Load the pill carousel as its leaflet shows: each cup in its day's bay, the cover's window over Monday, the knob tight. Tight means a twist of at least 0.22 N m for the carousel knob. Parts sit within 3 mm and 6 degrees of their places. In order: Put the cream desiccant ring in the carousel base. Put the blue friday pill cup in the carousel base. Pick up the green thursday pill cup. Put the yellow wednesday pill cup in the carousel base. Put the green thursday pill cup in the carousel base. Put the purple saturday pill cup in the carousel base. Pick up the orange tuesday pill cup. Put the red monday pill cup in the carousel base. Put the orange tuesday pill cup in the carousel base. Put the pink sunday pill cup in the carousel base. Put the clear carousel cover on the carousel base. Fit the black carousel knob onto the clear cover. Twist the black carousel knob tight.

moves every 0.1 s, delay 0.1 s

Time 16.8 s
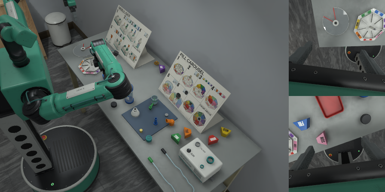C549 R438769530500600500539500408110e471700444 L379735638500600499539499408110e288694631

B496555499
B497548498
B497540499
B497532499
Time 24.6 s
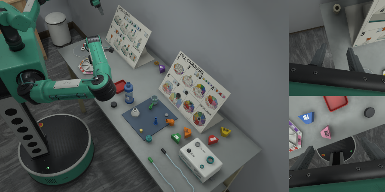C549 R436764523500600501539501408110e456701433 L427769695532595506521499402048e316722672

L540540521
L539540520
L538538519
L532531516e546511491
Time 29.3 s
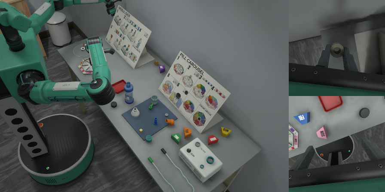C549 R437764523500600500539500408110e456702432 L447789705532595506519499402029e341729669

L461495465500514499500e452496510
L453495456499517499500
L450497450499519500500
L452497448500520501500
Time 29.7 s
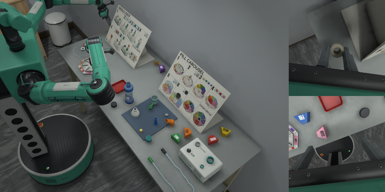C549 R436764522500600500539500408110e456702431 L429788688534594499497500400029e319728672

L458497444500520501500e459501500
L462497440499520501500
L467498436499520501500
L471499434500520500500
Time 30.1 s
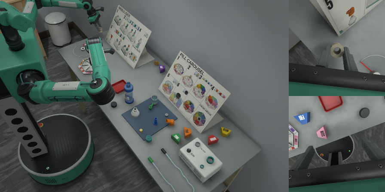C549 R436764522500600500539500408110e456702431 L413788664531594490469500405029e303729672

L476498433500520500500
L478498432499520500500
L483498431499520501500
L488497429500520501500e519495502
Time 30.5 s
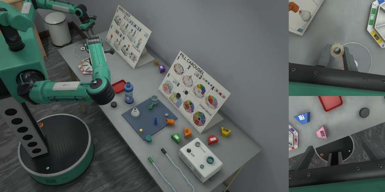C549 R436764522500600500539500408110e456702432 L404788633526595481440500420029e300730671

L495495428500520500500e531493503
L501494429500520500500e544492502
L506494429499520501500e554490501
L508494432499520500500
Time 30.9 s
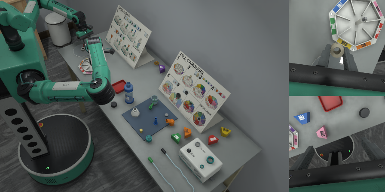C549 R436764522500600500539500408110e456702432 L405786607520595475422500437029e316727672

L507494442500517500500
R499499499500500500500 L504495455500512500500
L502497475499507500500
L500499491
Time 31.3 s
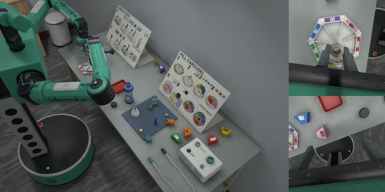C549 R437764522500600500539500408110e456702432 L407784589515595472412500453029e334725670

hold
L499499500
hold
hold
L500499500
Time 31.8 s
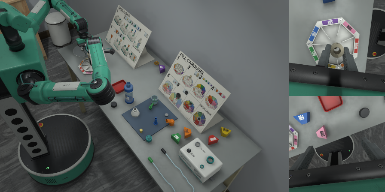C549 R436764522500600500539500408110e456702432 L407784589515595471412500453029e334725670

hold
L500500500
hold
hold
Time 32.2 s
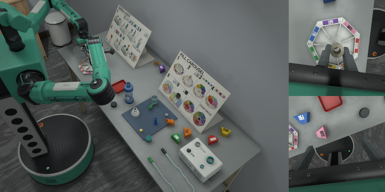C549 R436764522500600500539500408110e456702432 L408785589515595471412500453029e334725670

hold
L499509500
L500519501501500499500
L500521501
L499517499
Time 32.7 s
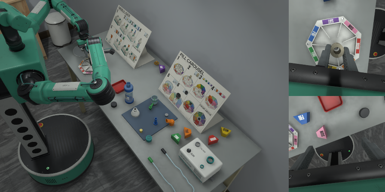C549 R436764522500600500539500408110e456702432 L408790589516595472412501453029e334728670

L499519499e506505498
L499524499
L499523499
L498519499
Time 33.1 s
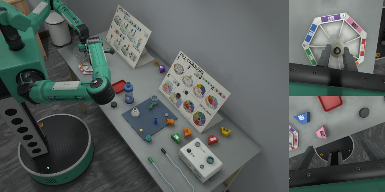C549 R436764522500600500539500408110e456701432 L408799589516595472412501453029e336731670

L499512499
L499507500
hold
hold
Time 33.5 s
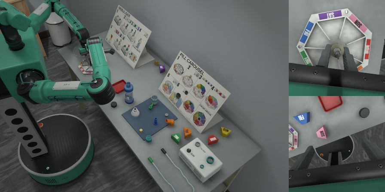C549 R436764522500600500539500408110e456701432 L408804589516595472412501453029e336732670

L499500500500500500512
hold
hold
hold
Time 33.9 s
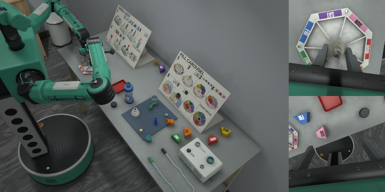C549 R436764522500600500539500408110e456701432 L408804590516595472412501453041e336733670

hold
L499494500
L498489502
L497487503
L497488503
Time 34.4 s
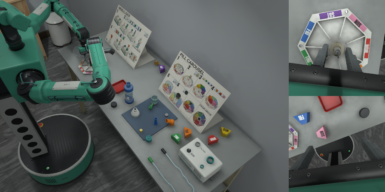C549 R436764522500600500539500408110e456701432 L407801590516595472412501453041e334731671

L498492501
L499496500
hold
hold
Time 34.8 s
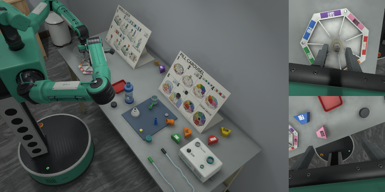C549 R436764522500600500539500408110e456701432 L407799591516595472412501453041e333731671

R489499496 L500487499
R479499491 L502475497501500501520
R468499487 L512473484504500502500e532482491
R463499485 L524480469507500504500e562480480
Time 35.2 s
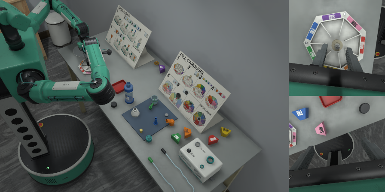C549 R426764519501600500539500408110e456701431 L410790587514596476412501453061e338727670

R467500486 L534493457510501506500e582483469
R474499489 L538505453511501506500e587487457
R485499493 L539512451512501506500e585491447
R493499497 L537512453511501506500e574495444
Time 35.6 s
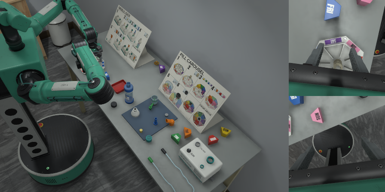C549 R418764515501600500539500408110e455699430 L425792571505599490411500454061e373720653

L530509460509501505500
L523506470507500503500
L512503484504500501500
hold
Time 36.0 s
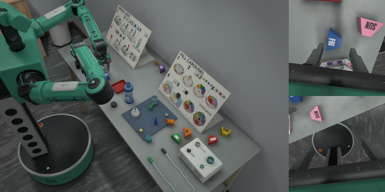C549 R418764515500600500539500408110e455699430 L436795558499600501411500454061e391720637

hold
hold
hold
hold
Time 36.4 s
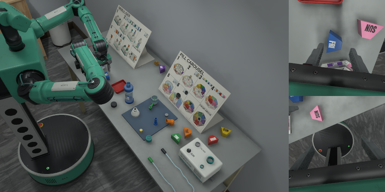C549 R418764515500600500539500408110e455699430 L435795558500600500411500455061e391720637

hold
R498499501 L499499501
hold
hold
hold
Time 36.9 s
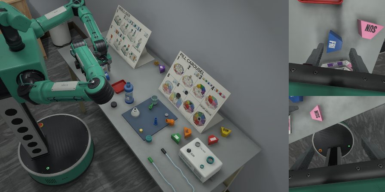C549 R418764515500600500539500408110e455699431 L435795558500600500411500455061e391720637

L500509503
L501517505
L500519504500501500500
L499515501
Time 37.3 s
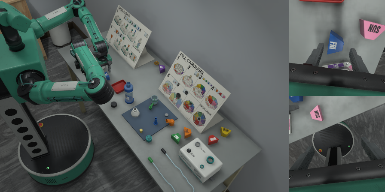C549 R418764515500600500539500408110e455699431 L436800559500600500411500455061e391723637

L499512500
L499511500
L499508500
L499505500
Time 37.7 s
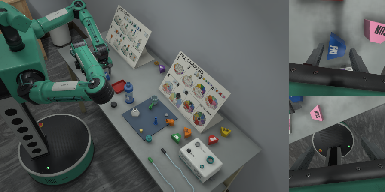C549 R418764515500600500539500408110e455699431 L436805560500600500410500455061e391726637

Le501500499
hold
hold
L499500500500500500467
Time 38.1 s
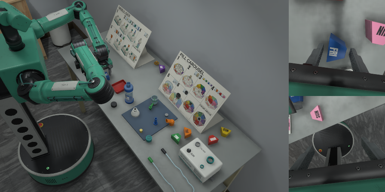C549 R418764515500600500539500408110e455698431 L436806560500600500410500455061e392726637

hold
hold
hold
hold
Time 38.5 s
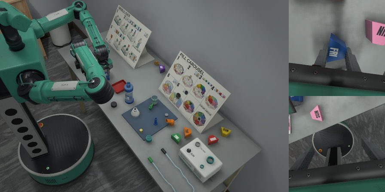C549 R418764515500600500539500408110e455698431 L436806560500600500410500455037e392726637

hold
L499488500
L498476502
L495468510500503499500
L490467521500506499500e480481519
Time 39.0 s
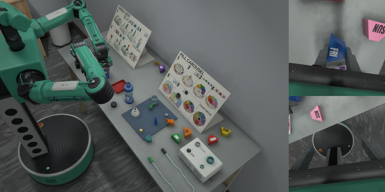C549 R418764515500600500539500408110e455698431 L435798561500600500410500457037e389722639

L483477535500509500500e471486527
L477489546500512500500e462494534
L475498551500513500500
L475499550500513500500
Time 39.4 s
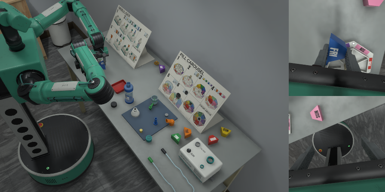C549 R418764515500600500539500408110e455699431 L425792581501600500403501474037e374718653

L479500542501511500500
L484499531501508500500
L492499517
L497499505500501500500
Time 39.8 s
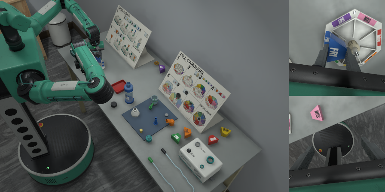C549 R417764515500600500539500408110e455699431 L420792592501600500401501484037e360720661

hold
hold
hold
L499499500
L499506500e502501499
